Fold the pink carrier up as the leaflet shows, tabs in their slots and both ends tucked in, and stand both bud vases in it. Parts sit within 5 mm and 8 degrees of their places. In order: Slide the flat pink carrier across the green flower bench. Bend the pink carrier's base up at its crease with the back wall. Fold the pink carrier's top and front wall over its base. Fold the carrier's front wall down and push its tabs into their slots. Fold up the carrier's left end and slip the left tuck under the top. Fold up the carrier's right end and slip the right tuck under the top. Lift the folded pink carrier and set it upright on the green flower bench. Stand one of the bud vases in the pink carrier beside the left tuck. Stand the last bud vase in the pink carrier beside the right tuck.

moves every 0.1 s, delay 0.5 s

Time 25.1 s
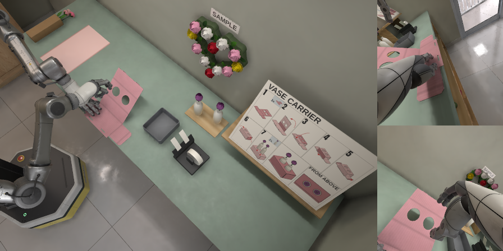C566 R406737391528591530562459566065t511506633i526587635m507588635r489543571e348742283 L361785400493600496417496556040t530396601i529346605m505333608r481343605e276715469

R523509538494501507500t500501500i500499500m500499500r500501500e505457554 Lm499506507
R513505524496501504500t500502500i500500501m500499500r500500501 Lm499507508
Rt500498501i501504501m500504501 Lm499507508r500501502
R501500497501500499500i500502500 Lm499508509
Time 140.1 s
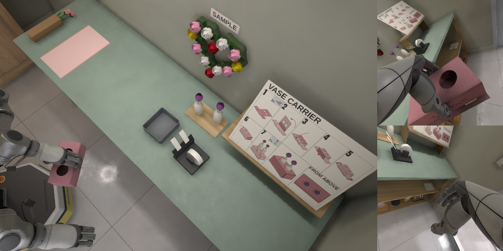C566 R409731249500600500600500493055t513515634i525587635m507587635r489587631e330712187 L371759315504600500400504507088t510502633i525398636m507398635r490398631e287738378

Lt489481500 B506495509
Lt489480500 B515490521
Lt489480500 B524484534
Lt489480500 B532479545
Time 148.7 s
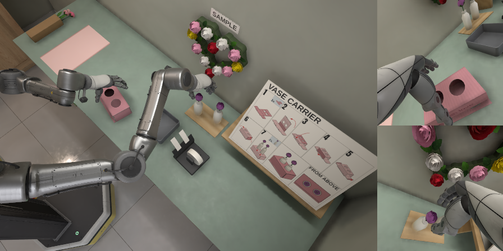C566 R512733390500600500584500555055t513515634i525587635m507587635r489587631e450703299 L408757400503600502418504442104t508519630i526372627m506368632r486371626e302735401

R498513499t501504500i500495500m500495500r500495500 L450492521500505499500e447494517
R499505499t501504500i500495500m500495500r500495500 L450492521500506499500i500499500
Rt501504500i500495500m500495500r500495500 L449492522501506499500
Rt501504500i500495500m500495500r500495500 L449493522501505499500
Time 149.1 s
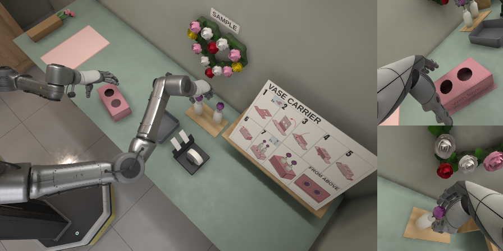C566 R511747390500600500584500555045t514521634i525583635m507583635r489583631e447708299 L394755406505600503415506447104t508519630i526373628m506368632r486371626e288737406

Rt501504500i500495500m500495500r500495500 L449493522500505499500
Rt501504500i500495500m500495500r500495500 L450492522500506499500
Rt501504500i500495500m500495500r500495500 L454492520500505499500
Rt501504500i500495500m500495500r500495500 L471495512500503500500
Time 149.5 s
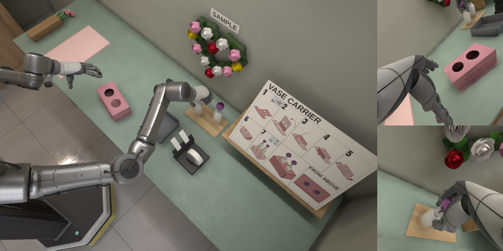C566 R511755390500600500584500555035t514526634i525577635m507577635r489577631e446711298 L373752415507600503412508454104t508519630i526372628m506368632r486371626e265735413

Rt501505500i500495500m500495500r500495500 L489498504
Rt500500499i500497500m500499500r500495500
Rt501510497i499495498m500498498r500495500
Rt502520493i499491496m500495497
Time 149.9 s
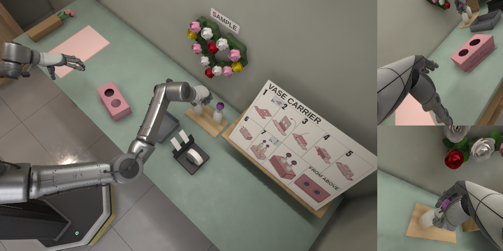C566 R511754390500600500584500555023t515531634i525570635m507570635r489571631e446711298 L352749424510599504408510462104t508519630i526373628m506368632r486371626e239729415

Rt503527491i498487495m500493497
R498498499t502525491
R498497498t502523492m499491497
Rt502522492i498486495
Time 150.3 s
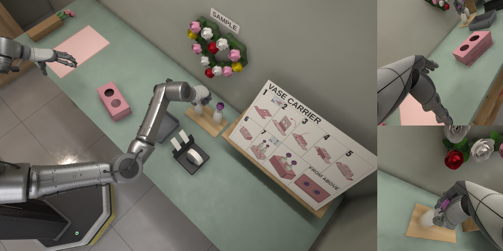C566 R511754390500600500584500555018t515532635i525566636m507567636r489565631e446711299 L344748427510599504407511464104t508519630i526373628m506368632r486371626e231725415

Rt502522492
Rt502522492
Rt502522492
R499493500t502522492
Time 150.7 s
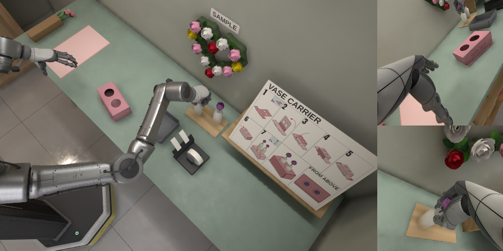C566 R511754390500600500584500555015t516536634i525566635m507567635r489561631e446711298 L345748427510599504407510464104t508519630i526373628m506368632r486371626e231725415

R499484499t501522492
R495471500t501522492
R487457502t501522492
R475455504t501522492
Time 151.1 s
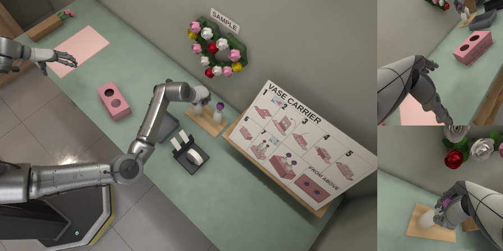C566 R511754390500600500584500555015t516536634i525566635m506567635r489561631e446711298 L345748427510599504407510464104t508519630i526373628m506368632r486371626e231725415

R461465506t501522492
R450479508t501522492
R445490509t501522492e496508502
R443497510500499500500t501522492
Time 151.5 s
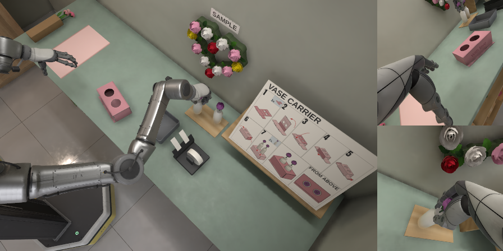C566 R511748390500600500584500555015t516536634i525566635m506567635r489561631e447709298 L345748427510599504407510464104t508519630i526373628m506368632r486371626e231725415

R443499510t501522492
R443500509499499499500t501522492
R442500509t500522492
R442499510t500522492
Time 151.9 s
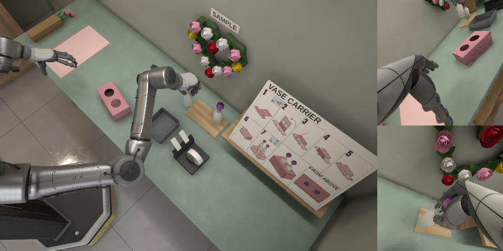C566 R496734392501600501584499555015t516536634i525566635m506567636r489561631e448708296 L345748427510599504407510464104t508519630i526373628m506368632r486371626e231725415

R442499510500499500500t500522492e488510520
R442499510500499499500t500522492m500491496e487509521
R443500509t500522492e484510524
R443500509500499499500t500522492e482511527
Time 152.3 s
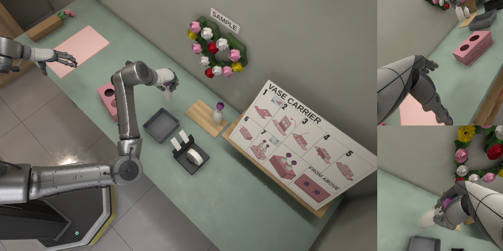C566 R472733396503600501583497556015t516536634i525566635m506567636r489561631e445714298 L345748427510599504407510464104t508519630i526373628m506368632r486371626e231725415

R443500509t500522492e481510528
R443499510t500522492e478509530
R443499510500499499500t500522492e478505531
R443502509t500522492e491489529
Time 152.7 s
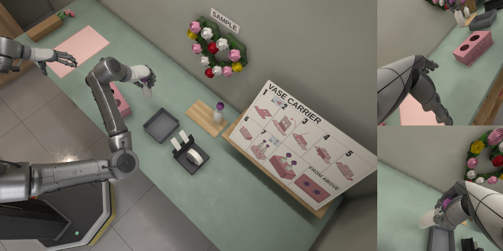C566 R448733400505600501583496556015t516536634i525566635m506567635r489561631e440719305 L345748427510599504407510464104t508519630i526373628m506368632r486371626e231725415

R444506509t499522492e504470529
R459507506t499522492e506469523
R481503502t499522492e503484512
R496500499t499522492e501495503
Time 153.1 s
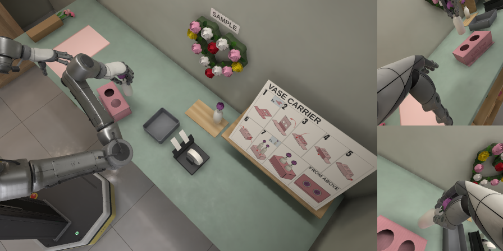C566 R424733404506600502582494557015t516536634i525566635m506567635r489561631e431723316 L344748427510599504407510464104t508519630i526373628m506368632r486371626e231725415

Rt499522492
Rt499522492
Rt499522492
Rt499522492
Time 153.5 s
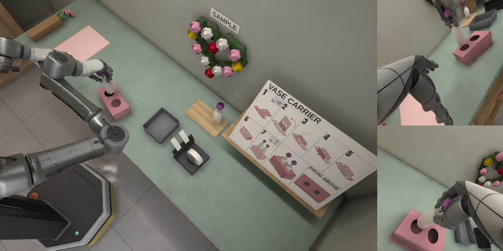C566 R402735408508600502582492557015t516536634i525566635m506567635r489561631e430715327 L344748427510599504407510464104t508519630i526373628m506368632r486371626e231725415

R501499498t499521492
Rt499521492
Rt498521492
Rt498521492i498485494
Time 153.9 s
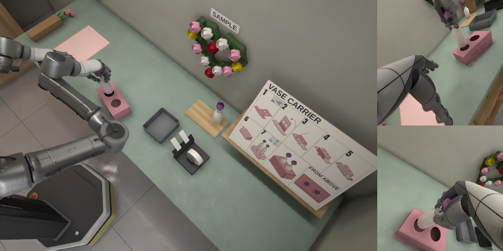C566 R401736408507600502582493557015t516536634i525566635m506567635r489561631e430714328 L344748427510599504407510464104t508519630i526373628m506368632r486371626e231725415

R500499499t498521492
R500500499t498521492
R499503500499500499500t498522492i499486495
R499507500498500499500t498522492
R499511500t498522492
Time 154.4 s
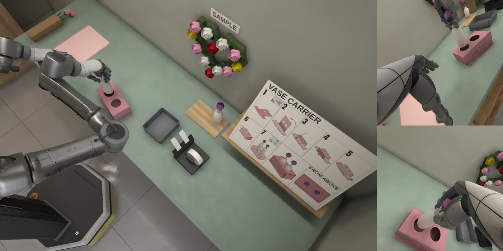C566 R401736408507600502582493557015t516536634i525566635m506567635r489561631e431714327 L344748427510599504407510464104t508519630i526373628m506368632r486371626e231725415

R499516499499500500500t498522492
R500527498t498522492i497487495
R500535498t498522492e497513491
R500532499t498522492e498511492
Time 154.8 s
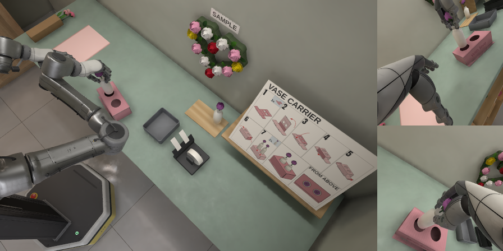C566 R401737408508600500582493557014t516535634i525565635m506566635r489561631e430714327 L344748427510599504407510464104t508519630i526373628m506368632r486371626e231725415

R500522499t498522492e498508494
R500510499t498522492i498486495e499504497
Rt498522492
Rt498522492
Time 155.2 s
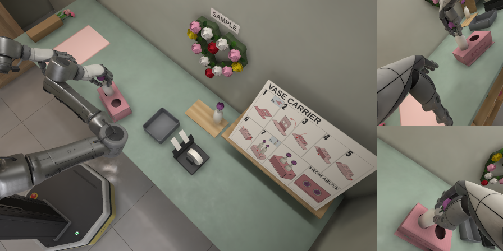C566 R401747409508600499582494557015t516535634i525565635m506566635r489561631e429718326 L344748427510599504407510464104t508519630i526373628m506368632r486371626e231725415

Rt498522492
R500499498t498516494i499490496m500494497
Rt499506499i500496499m500498499
R500499499t500499500i500501500m500501500
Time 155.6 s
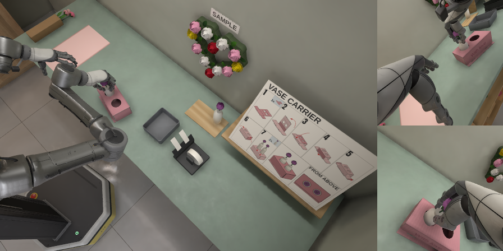C566 R401755409508600499582494557015t516535634i525566635m506566635r489561631e428721324 L344748427510599504407510464104t508519630i526373628m506368632r486371626e231725415

Rr500501500
Ri499501500m500501500r500502500
Rt500500499i500501500m500501500r500502500
Rt500498500i500503500m500503500r500504500
Rt499493500i500507500m500507500r500509500
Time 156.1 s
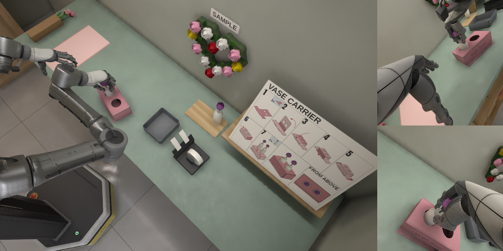C566 R401755408508600499582494557015t516535634i525566635m506567635r489561631e428721323 L344748427510599503407510464104t508519630i526373628m506368632r486371626e231725415

Rt498490501i500510500m500509500r500513500
Rt498489500i500511500m500511500
Rt498489500i500511500m500511500r500515500
Rt499491500i500508500m500508500r500512500
Ri500505500m500505500
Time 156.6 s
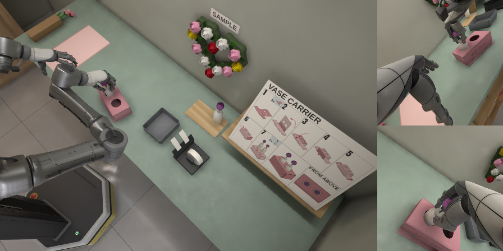C566 R401755409508600499582494557020t516533633i525569635m506569635r489564631e428721323 L344748427510599504407510464104t508519630i526373628m506368632r486371626e231725415

hold
hold
hold
hold
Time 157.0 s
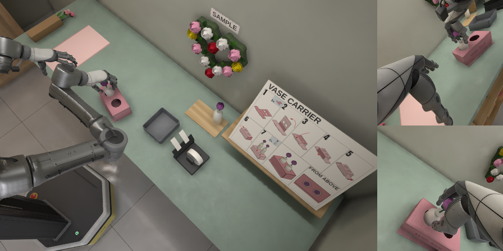C566 R401755409508600499582494557045t514520634i525582635m506582635r489579631e428721324 L344748427510599504407510464104t508519630i526373628m506368632r486371626e231725415

hold
R500498499
hold
R500497498
R500497498
R500494499
R500479499
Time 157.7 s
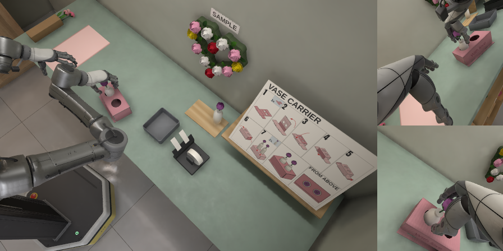C566 R401755409508600499582494557056t513515634i525586635m506587635r489587631e428721324 L344748427510599504407510464104t508519630i526373628m506368632r486371626e231725415

R500462499
R500454499e505480513
R503457498e514466512
R522472494500501500500e529455496
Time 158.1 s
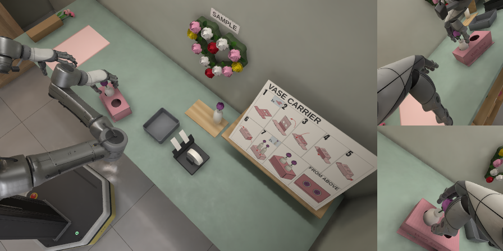C566 R401754408508600499582494557056t513515634i525586635m506587635r489587631e428721324 L344748427510599504407510464104t508519630i526373628m506368632r486371626e231725415

R542488489500502500500e538454477
R553496486500502501500e533467468
R554496485500502502500e525482465
R552496486500502502500e519489466
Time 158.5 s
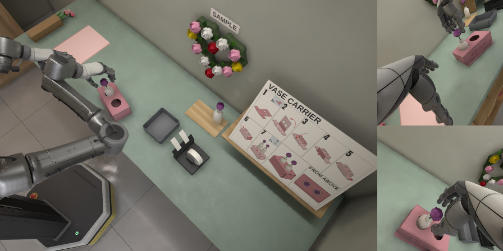C566 R401739409508600500582494558056t513515634i525587635m506587635r489587631e429716327 L344748427510599504407510464104t508519630i526373628m506368632r486371626e231725415

R551497486501502501500e516490467
R552498486501502500500e514490469
R552498487501502500500e512489471
R552498487500503501500
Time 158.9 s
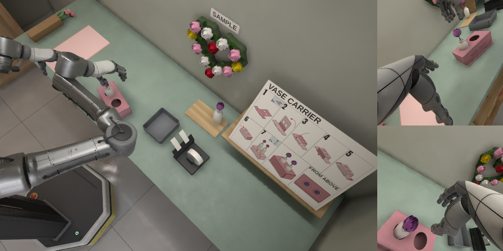C566 R419734405507600499583494556056t513515634i525587635m506587635r489587631e443699320 L345748427510599503407510464104t508519630i526373628m506368632r486371626e231725415

R551497487500503501500e506497477
R551498486501502500500
R551498486501502500500
R551497487501503500500
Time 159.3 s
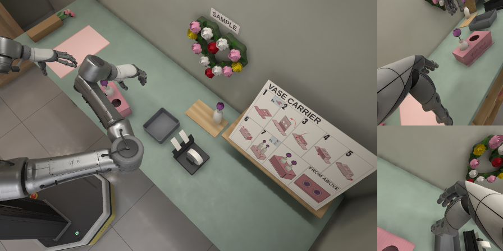C566 R441733400505600499585496553056t513515634i525587635m506587635r489587631e451694305 L344748427510599503407510464104t508519630i526373628m506368632r486371626e231725415

R551498487501503500500
R551498487501502500500
R551498487501502500500
R551497487501502500500e502492497
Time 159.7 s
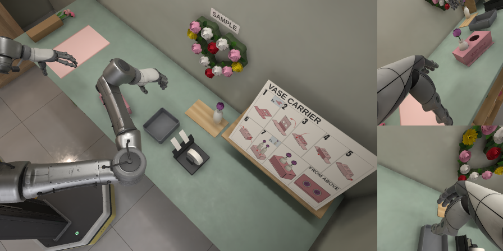C566 R464733395504600499586497550056t513515634i525587635m506587635r489587631e454692295 L345748427510599504407510464104t508519630i526373628m506368632r486371626e231725415

R551497487500503500500e501492501
R550497487500503500500e500495505
R549498487501502500500e500497508
R550497488501502500500e499496513
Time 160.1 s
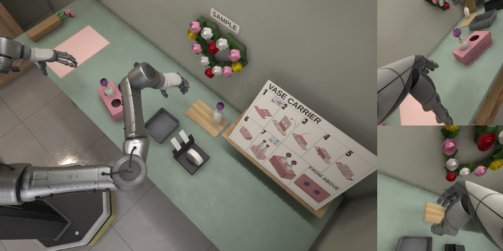C566 R486732390502600499588498547056t513515634i525587635m506587635r489587631e456689288 L345748427510599504407510464104t508519630i526373628m506368632r486371626e231725415

R550498488501502500500
R549502488
R545505488500501499500
R527504493
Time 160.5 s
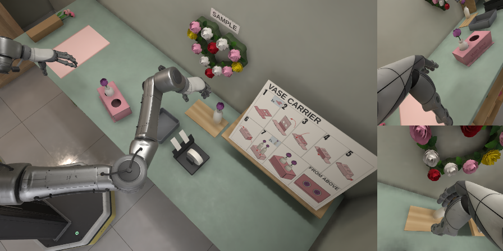C566 R509732384501600499590500544056t513515634i525587635m506587635r489587631e456685288 L345748427510599504407510464104t508519630i526373628m506368632r486371626e231725415

R508501498
R499498500
hold
R498502500t501504500i500498500m500498500r500498500
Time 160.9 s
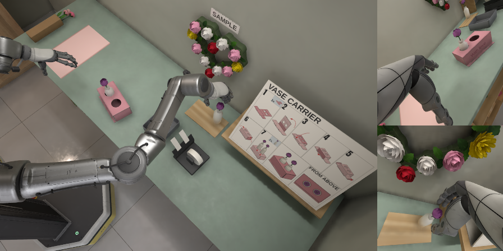C566 R531732379499600500591501542056t513515634i525587635m506587635r489587631e456684294 L345748427510599504407510464104t508519630i526373628m506368632r486371626e231725415

R498521501t501507500i500495500m500495500r500495500
R497540502i500495500m500495500
R497545501t501504500i500495500m500495500r500495500
R498537499t501504500i500495500m500495500r500495500
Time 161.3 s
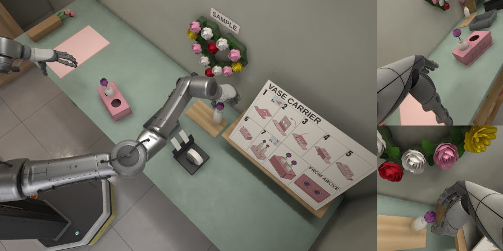C566 R536733378500600500591500542056t513515634i525587635m506587635r489587631e455684299 L345748427510599504407510464104t508519630i526373628m506368632r486371626e231725415

R498524498i500495500m500495500r500495500
R497512499t501503500i500495500m500495500r500495500
R498504499t501504500i500495500m500495500r500495500
Ri500495500m500495500r500495500
